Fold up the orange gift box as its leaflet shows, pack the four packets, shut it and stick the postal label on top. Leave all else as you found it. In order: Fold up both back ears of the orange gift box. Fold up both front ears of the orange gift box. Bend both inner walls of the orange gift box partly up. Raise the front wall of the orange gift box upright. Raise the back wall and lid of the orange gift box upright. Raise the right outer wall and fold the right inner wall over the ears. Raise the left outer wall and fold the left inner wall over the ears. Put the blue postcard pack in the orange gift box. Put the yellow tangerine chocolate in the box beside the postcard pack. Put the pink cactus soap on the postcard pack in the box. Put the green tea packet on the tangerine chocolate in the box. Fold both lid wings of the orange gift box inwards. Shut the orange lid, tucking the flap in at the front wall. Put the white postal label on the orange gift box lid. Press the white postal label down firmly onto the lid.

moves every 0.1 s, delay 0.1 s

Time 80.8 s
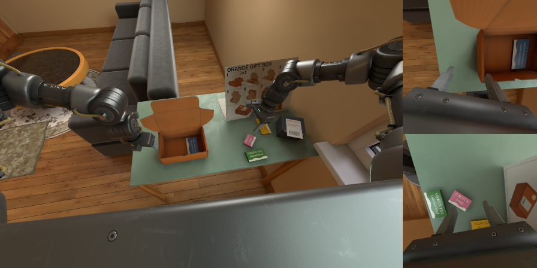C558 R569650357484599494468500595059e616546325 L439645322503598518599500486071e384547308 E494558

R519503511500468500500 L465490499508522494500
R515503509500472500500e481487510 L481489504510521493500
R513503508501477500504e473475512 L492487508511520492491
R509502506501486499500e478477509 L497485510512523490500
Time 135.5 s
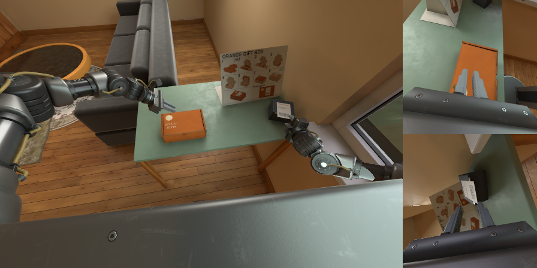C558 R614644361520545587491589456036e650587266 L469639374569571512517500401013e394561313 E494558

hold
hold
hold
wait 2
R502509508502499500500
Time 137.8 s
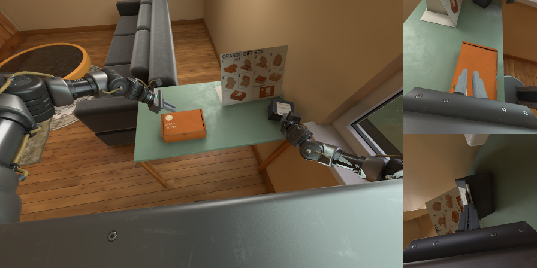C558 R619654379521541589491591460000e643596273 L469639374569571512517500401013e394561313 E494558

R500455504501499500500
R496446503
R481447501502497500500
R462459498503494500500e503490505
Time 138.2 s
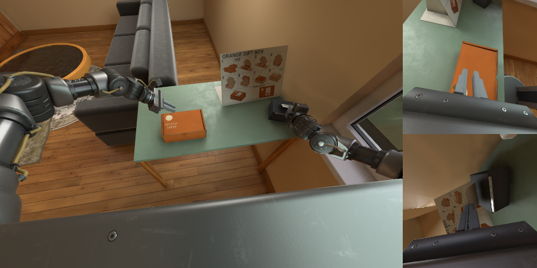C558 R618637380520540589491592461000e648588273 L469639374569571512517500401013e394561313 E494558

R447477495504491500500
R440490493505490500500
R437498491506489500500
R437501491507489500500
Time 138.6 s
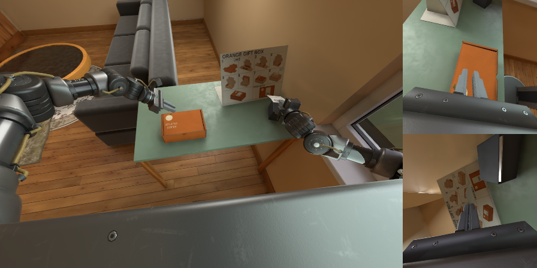C558 R597628377509535593495594465000e646589275 L469639374569571512517500401013e394561313 E494558

R437502491506490500500
R436503491506490500500e468536508
R436502491506490500500
R437503491505491500500
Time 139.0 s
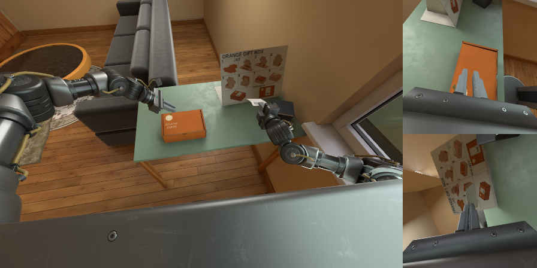C558 R572629374495527596500596473000e634605278 L469639374569571512517500401013e394561313 E494558

R437504490504492500500
R438504490503494500500
R439505490503495500500e450532505
R438506490502497500500e446530505
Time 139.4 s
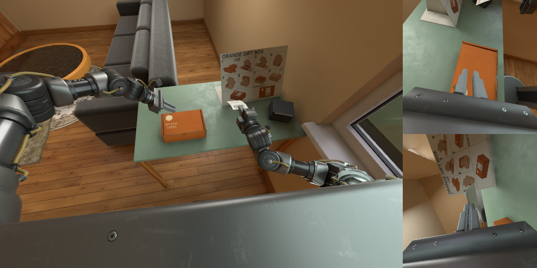C558 R546631370486522596502597478000e618618280 L469639374569571512517500401013e394561313 E494558

R439506490e442527503
R440507490
R439508489500499500500
R439508490
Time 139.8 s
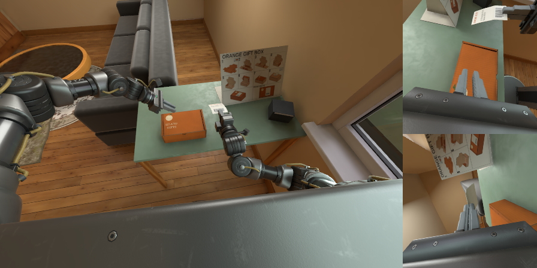C558 R522634366484521596503598479000e595630281 L469639374569571512517500401013e394561313 E494558

R440507490
R440507490e439508496
R440508489e440503496
R444507491e445499496
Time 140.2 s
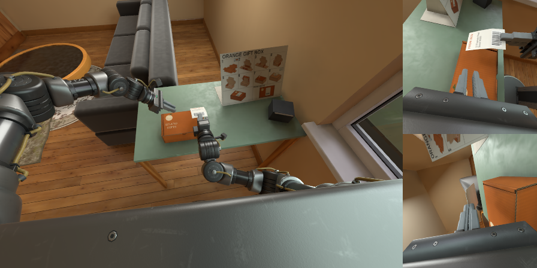C558 R497636362483521596503598479000e570635279 L469639374569571512517500401013e394561313 E494558

R460505493
R480502496
R495501499500500500500
hold
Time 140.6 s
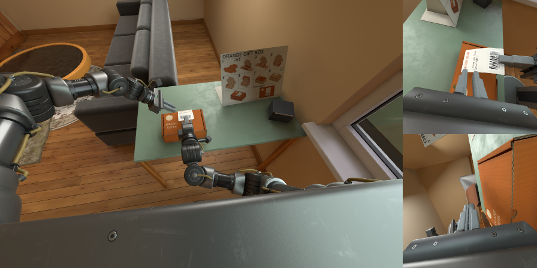C558 R484638359483521596503598479000e554635277 L469639374569571512517500401013e394561313 E494558

hold
hold
hold
R499508500 L513505503
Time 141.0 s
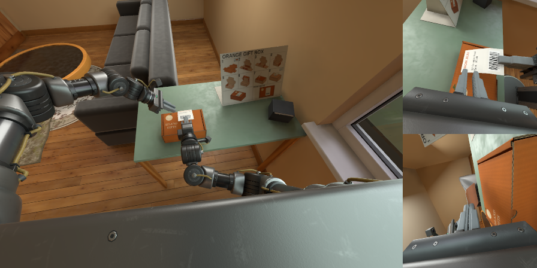C558 R483638360483521596503598480000e553635277 L469639374569571512517500401013e394561313 E494558

R499517500 L526510507
R500523499 L535513508500501499500
R501523499500501500500 L532515509
R501522497 L521525505
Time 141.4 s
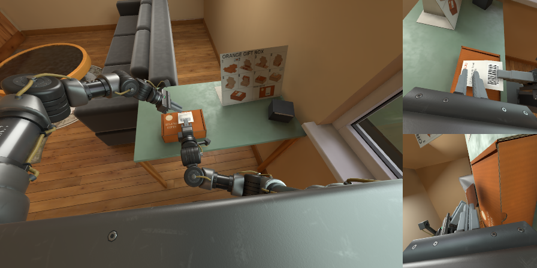C558 R483645359483521596503598480000e553635276 L478643376570570511516500401013e401564316 E494558

R499519495 L508532502
R500513496 L500527499
L499514500
L500507500
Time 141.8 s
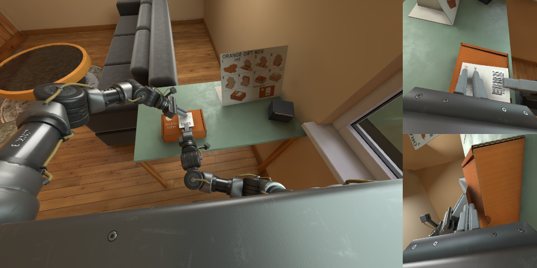C558 R483651358484520597503598480000e553636273 L482653377570570511516500401013e410572317 E494558

L500506500
hold
L500503500
hold
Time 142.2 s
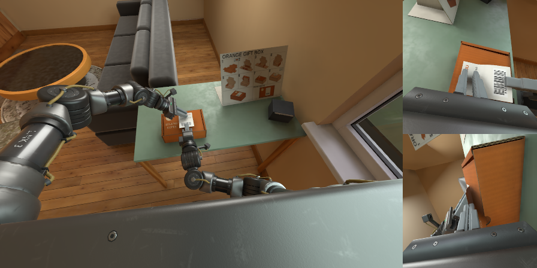C558 R483652358484521597503598480000e552636273 L482654378570570512516500401013e410573317 E494558

hold
R500499500500500500516
R500497500
hold
R500498498
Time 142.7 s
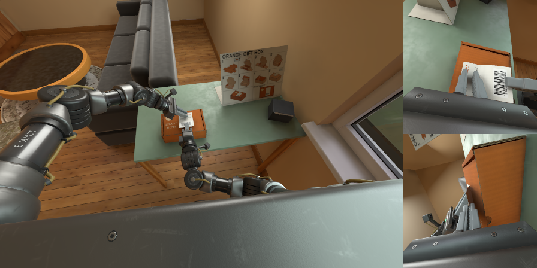C558 R483651358484521597503598480009e552636273 L482654378571570512516501401013e410573317 E494558

R501499493
R502498487
R503497483
R504495482500500500505
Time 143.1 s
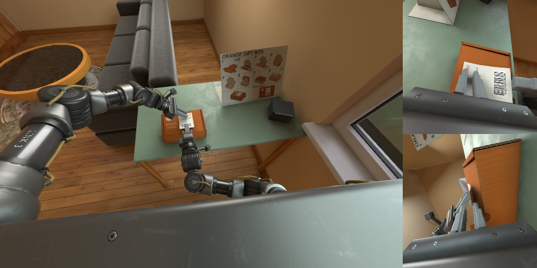C558 R484650355484521597503598480016e553637272 L482654378571570512516501401013e410573317 E494558

R510489474499499500500e508509470
R520481468498500499520e512512456 L500502499
R536479477497500499500e524510465 L500497494
R549480493496500499522e535505481 L501492489
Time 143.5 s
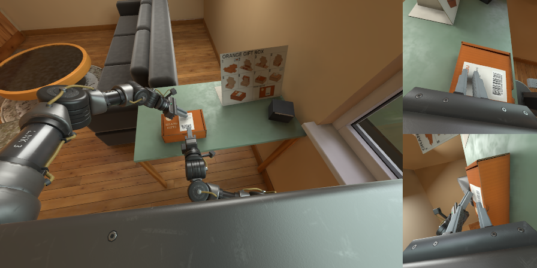C558 R489645344484523596504597477036e556640261 L482654377570570512516500401013e410573317 E494558

R556483505495500499500 L503492481
R557484507495501499518 L505499474
R557484507495501499500 L503504478
R552484506495500499504 L501506490
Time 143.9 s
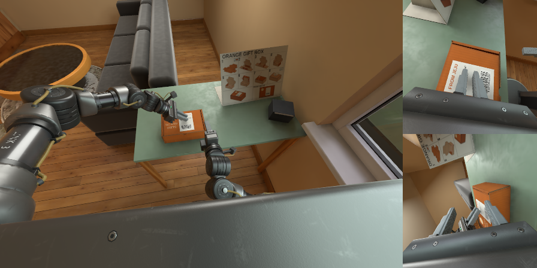C558 R511638345484530594505595470068e572641256 L483653369570570512516500401013e403571315 E494558

R538488505496500500500 L501507498
R520495503 L501507501
R506499501 L500504501
R501500500 L499502499
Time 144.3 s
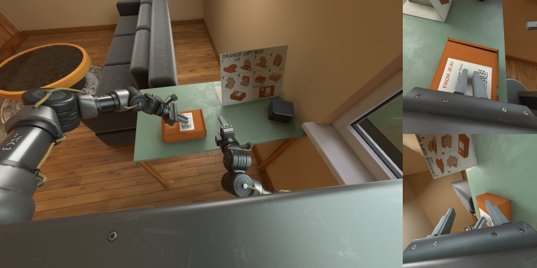C558 R524634347484534593506594466070e584639258 L483655368570570512516500401013e403573314 E494558

L499497495
L501492490
L504492480
L504498473
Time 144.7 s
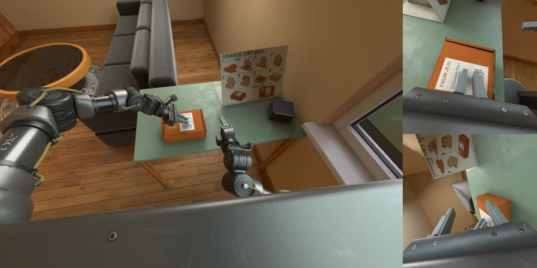C558 R525634347484534593506594466070e584639258 L484653365570570512516500401013e401572313 E494558

L503504479
L501506491
L501507499
L501507501
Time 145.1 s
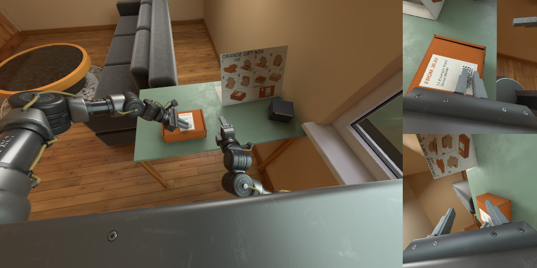C558 R525634347484534593506594466070e584639258 L485654358570570512516500401013e397573312 E494558

hold
hold
hold
hold
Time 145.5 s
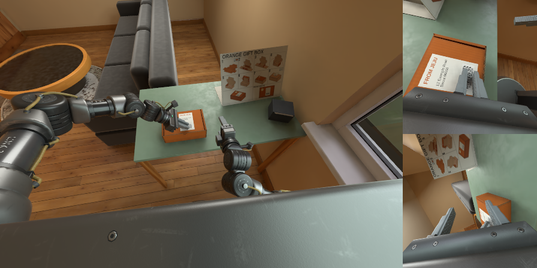C558 R525634347484534593506594466070e584639258 L485655359570570512516501401013e398574312 E494558

hold
L490484498499500501506
L480466496499500501518
L465460495e465467489
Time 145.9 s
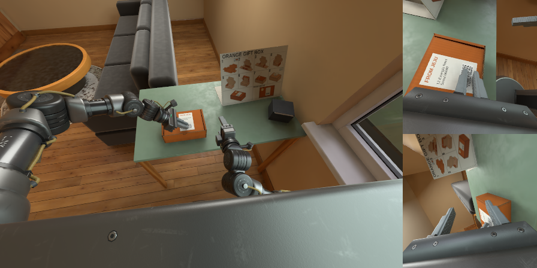C558 R525634347484534593505594466070e584639258 L483651358570570511516500401014e396573311 E494558

L453471491500500500522e461473482
L445478490e460477478
L445480490500500500513
L446481491
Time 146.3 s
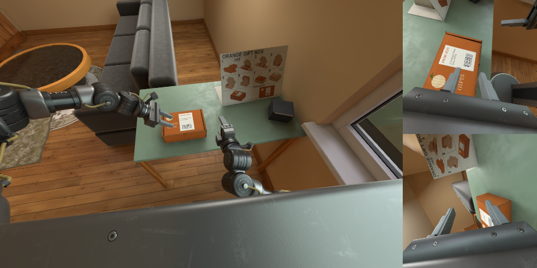C558 R525634347484534593506594466070e584639258 L464639355570571512517500401050e381561305 E494558

L446480491499500500512
L446480491
L449482491
L464487493500501500500
